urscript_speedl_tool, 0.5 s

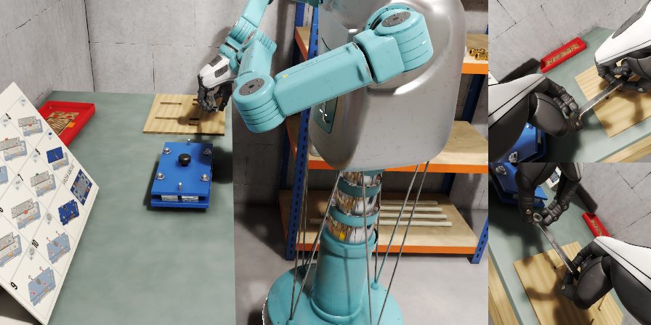R -71 556 1372, 0 100 1, -89 0 -45, 0, tips 18 40 106, 20 50 107, 7 45 63. L -55 528 1261, -2 98 21, 100 0 8, 16, tips 15 -31 125, 23 -62 126, 7 -62 126. Base. Camera 635, 2 49 87, 100 -5 0

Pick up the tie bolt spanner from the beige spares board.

speedl(in_tool([0.087, 0.190, 0.004, 0.01, 0.00, -0.33]), a=5) # right
rq_move(254) # right
set_thumb([0.000, 0.000, 0.000]) # right
set_index([0.000, 0.000, 0.000]) # right
set_middle([0.000, 0.000, 0.000]) # right
speedl(in_tool([-0.148, -0.108, -0.020, 0.11, 0.03, -0.34]), a=5) # left
rq_move(216) # left
set_thumb([0.000, 0.000, 0.000]) # left
set_index([0.000, 0.000, 0.000]) # left
set_middle([0.000, 0.000, 0.000]) # left
set_base([0.000, 0.000, 0.000])
